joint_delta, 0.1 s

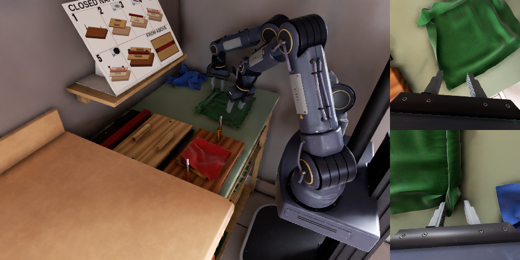R joints -9 54 -40 64 9 63 -110, 591 -346 24, -1 -7 -100, 100 2 -1, 38. L joints -51 45 -9 96 -18 38 22, 424 -124 77, 24 -16 -96, -57 -82 0, 51. Torso joints 438. Base. Camera 161 797 680, 35 -71 -61, -89 -45 1

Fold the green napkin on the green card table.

R500501500499500501500502
